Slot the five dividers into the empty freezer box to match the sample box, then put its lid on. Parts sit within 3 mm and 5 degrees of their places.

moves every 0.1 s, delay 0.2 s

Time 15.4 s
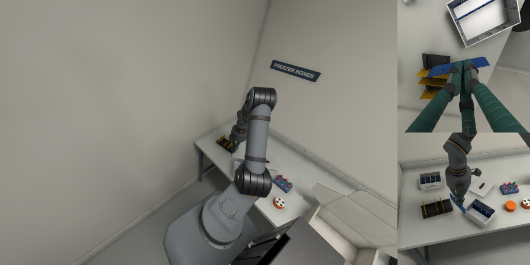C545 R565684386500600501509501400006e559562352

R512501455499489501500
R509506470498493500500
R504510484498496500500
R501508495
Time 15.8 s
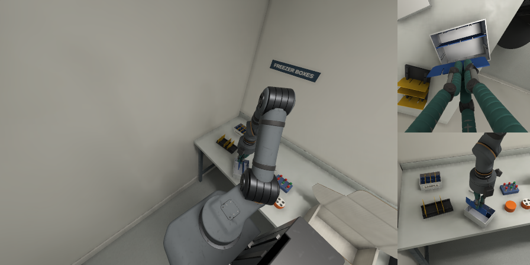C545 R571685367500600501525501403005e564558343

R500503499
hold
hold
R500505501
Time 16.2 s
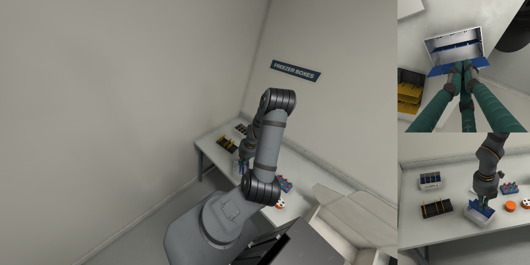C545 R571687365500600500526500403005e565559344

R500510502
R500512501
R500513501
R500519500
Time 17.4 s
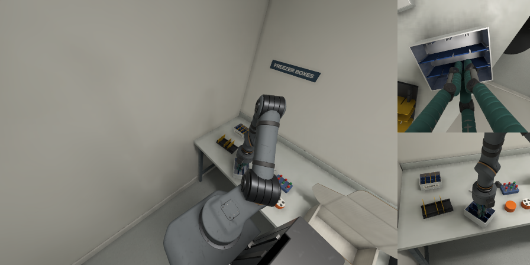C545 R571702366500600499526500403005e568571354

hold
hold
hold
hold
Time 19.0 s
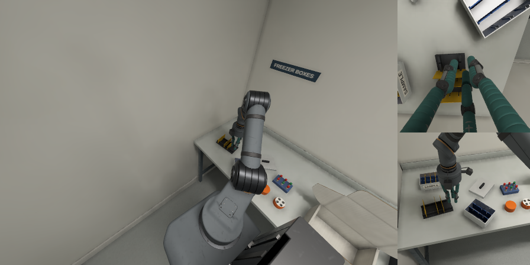C545 R568688410500600499481499402024e557575368

R499500521502506499500
hold
hold
hold
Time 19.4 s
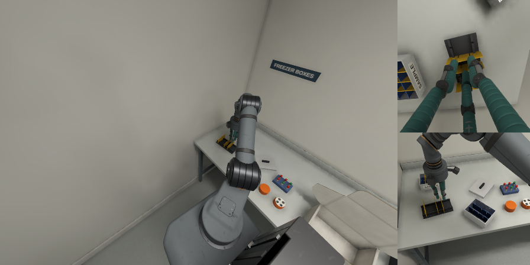C545 R567688420500600500470500404024e555582373

hold
R500511501
R500522502500499501500
R500525502
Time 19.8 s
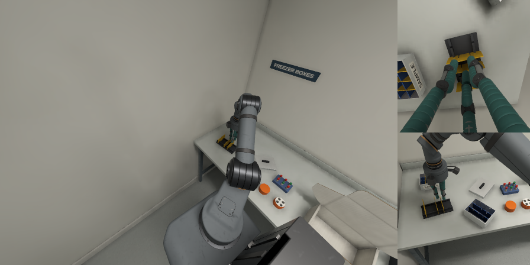C545 R567690420501600500471500404024e556582374

R500520501501499500476
R500511500
R500504499
hold
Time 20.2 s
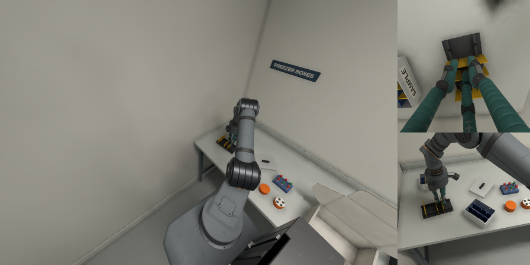C545 R567699421500600500472500404019e556588376

hold
hold
hold
hold
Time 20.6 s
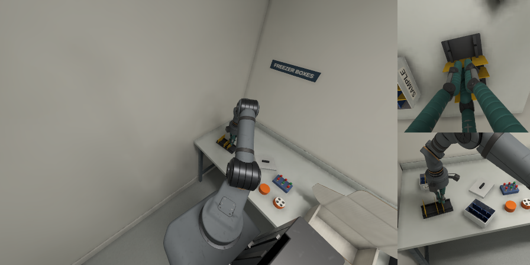C545 R567699421500600501472501404006e556588376

hold
R500485500
R500469498500501500500e501482489
R501460488499506500500
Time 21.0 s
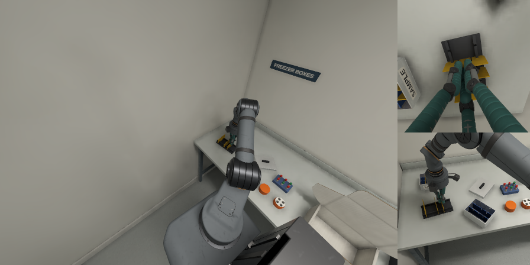C545 R567697420500600501472501404006e556586375

R504461475499512500500
R505476458500520501500
R505493445499526501500
R506500439499529501500
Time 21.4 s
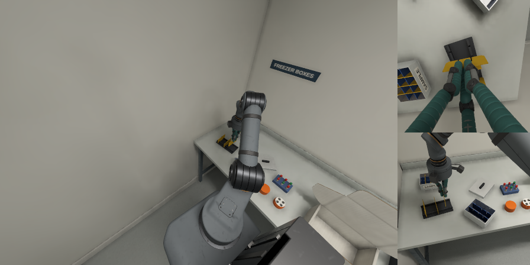C545 R568682410500600501455501411006e558571364

R506501439499529501500
R506501438499529501500
R506501439498529501500
R506501442498528501500
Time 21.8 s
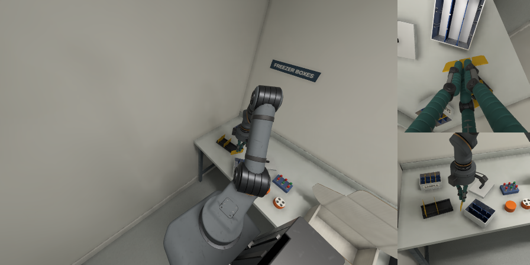C545 R571682383500600502421501439006e561559350

R505502448499525500500
R503506464499517500500
R501510480498509500500
R501508492498504500500
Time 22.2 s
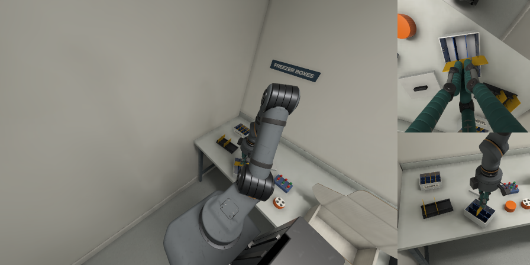C545 R573683362500600502404501471006e565554341

R500503499
hold
hold
R500506500
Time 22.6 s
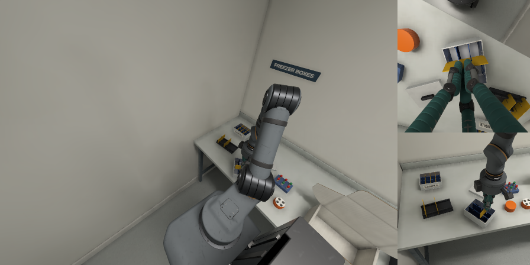C545 R573685360500600500403500474006e566555342

R500513500
R501517500
R501520500e508516512
R500521500
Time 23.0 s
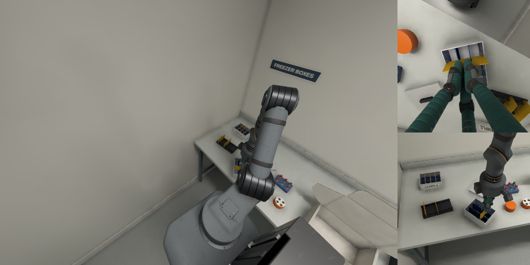C545 R573690359500600500403500474006e567559346

R500520500501500500500
R499512500
R499505500500500500510
R500501500500500500508
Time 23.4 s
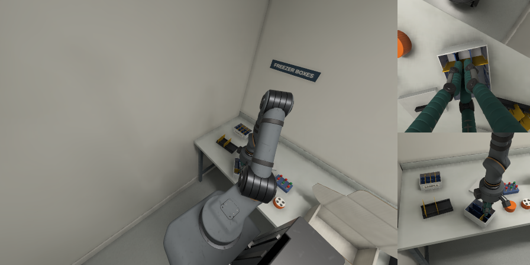C545 R573698359500600500403500474006e570565351

R500500500
hold
hold
hold
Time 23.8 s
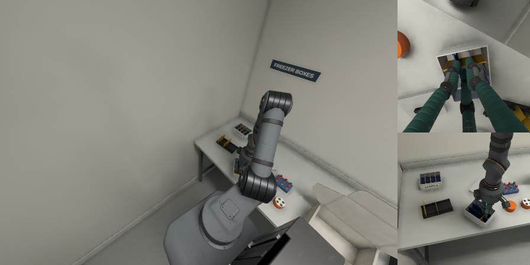C545 R573698359500600501403500474014e570566352

R500486501500500500510e497489486
R499474506500498500500e491479477
R496476524500489500500
R492486545500480500500
R490495558499476500500
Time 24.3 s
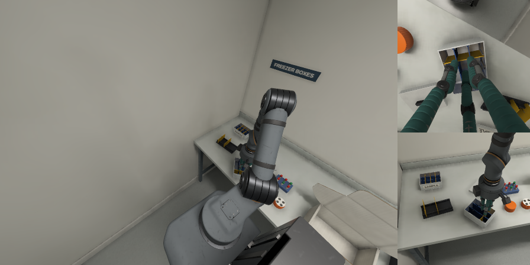C545 R572690365500600501406500467024e566560347

R490499559499475500500
R490500558500475500500
R490500558501475500500
R490500559501475500500
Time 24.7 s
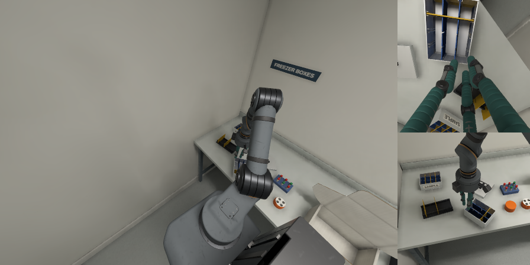C545 R568688389499600499424499434024e560566357

R490500559501475500500
R491500556502475500500
R492500550502478500500
R494499538502484500500
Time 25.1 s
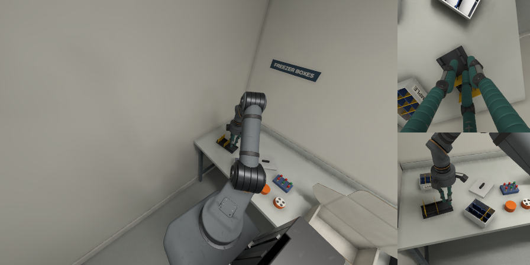C545 R564688414499600499455498411024e555578370

R496499525502490500500
R499500513501495499500
hold
R500500501501500500500
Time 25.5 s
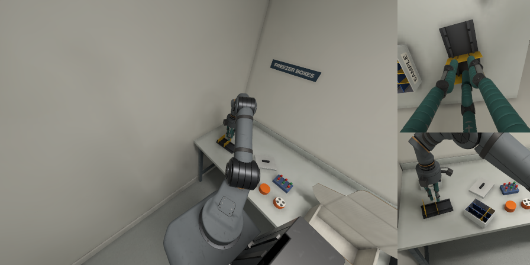C545 R562688426499600499471499404024e552586376

R500499500
hold
R500502500
R500512500
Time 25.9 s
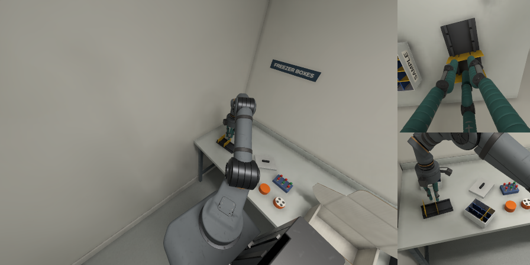C545 R562688427499600500471500404024e552586376

R500521500
R500523500500499499500
R499519500500499499476
R499511500
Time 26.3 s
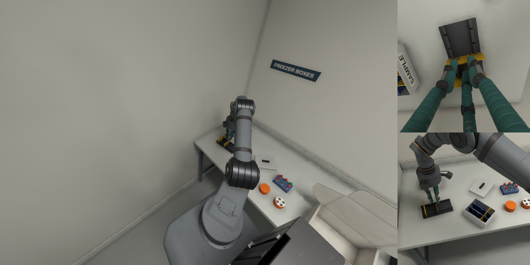C545 R562695426500600500472500404024e552590378

R500504500
hold
hold
hold
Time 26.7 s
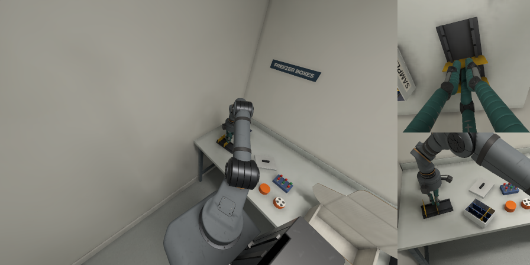C545 R562698426500600500472500404007e552592379

hold
hold
R500485500
R501470498500501500500
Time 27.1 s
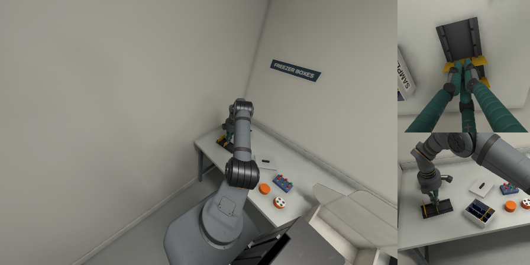C545 R562698426500600500472500404006e552592378

R503461489500506500500
R506461476500512501500
R510475460500520501500e512463470
R512493446499526501500e515469467
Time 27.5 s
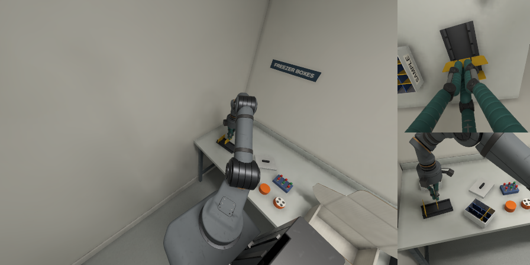C545 R563683421500600501463501407006e553578371

R513500441499528501500
R514501441499529500500
R513501441498530500500
R513500441498529501500
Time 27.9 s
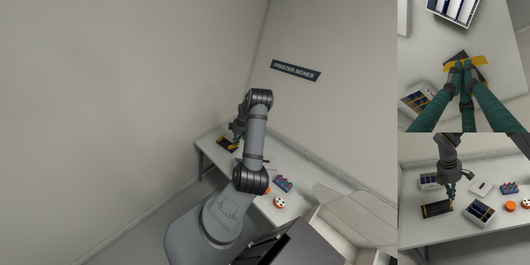C545 R569681397500600502429501430006e559565357

R513500444499528501500
R512502449499525501500
R507507465499517500500
R504511481499510500500
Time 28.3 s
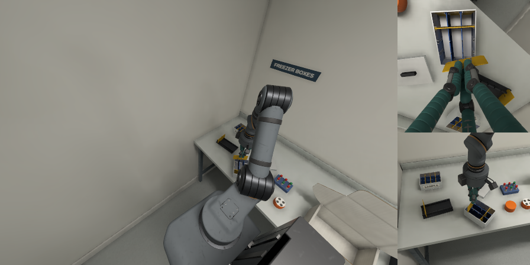C545 R574682373500600501406500465006e565557344

R501508493
R500502498499501500500
hold
R500500500
